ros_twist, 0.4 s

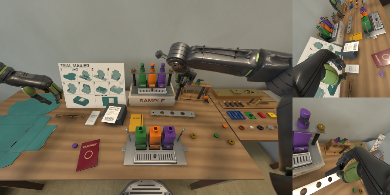R 533 -181 220, 4 -5 -100, 68 -73 6, 8, tips 16 36 124, 24 58 125, 6 59 125, -10 43 56, -22 42 51. L 399 399 237, 0 0 -100, -47 88 -1, 14, tips 15 -32 124, 23 -61 126, 7 -61 125, -10 -40 66, -21 -39 59. Base. Head 0 43. Camera 105 1 530, 73 0 -68, 0 -100 0

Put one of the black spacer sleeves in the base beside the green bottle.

right_twist: {linear: {x: -0.164, y: 0.207, z: 0.052}, angular: {x: 0.00, y: 0.00, z: 0.65}}
right_gripper: {position: 0.000}
right_thumb: {thumb_x: 0.000, thumb_y: 0.000, thumb_z: 0.000}
right_index: {index_x: 0.000, index_y: 0.000, index_z: 0.000}
right_middle: {middle_x: 0.000, middle_y: 0.000, middle_z: 0.000}
right_ring: {ring_x: 0.000, ring_y: 0.000, ring_z: 0.000}
right_little: {little_x: 0.000, little_y: 0.000, little_z: 0.000}
left_twist: {linear: {x: 0.000, y: 0.000, z: 0.000}, angular: {x: 0.00, y: 0.00, z: 0.00}}
left_gripper: {position: 0.014}
left_thumb: {thumb_x: 0.000, thumb_y: 0.000, thumb_z: 0.000}
left_index: {index_x: 0.000, index_y: 0.000, index_z: 0.000}
left_middle: {middle_x: 0.000, middle_y: 0.000, middle_z: 0.000}
left_ring: {ring_x: 0.000, ring_y: 0.000, ring_z: 0.000}
left_little: {little_x: 0.000, little_y: 0.000, little_z: 0.000}
cmd_vel: {linear: {x: 0.000, y: 0.000}, angular: {z: 0.000}}
head: {pan: 0.00, tilt: 0.00}
